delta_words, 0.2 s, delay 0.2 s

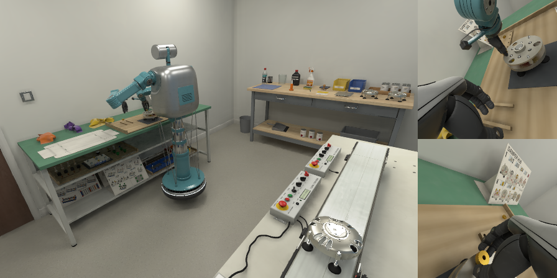R -703 633 2271, 0 100 0, 19 0 98, 22, tips 14 26 124, 25 63 126, 6 64 125. L -832 573 2028, 0 100 0, 7 0 -100, 34, tips 15 -22 124, 24 -71 125, 7 -71 125. Base. Camera 739, -2 41 91, 100 4 0

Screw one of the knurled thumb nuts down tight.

R right 1 near 1 ccw 1 open 11t500497500i499508500m500507500 L right 0 open 1t500500500i500500500m500500500
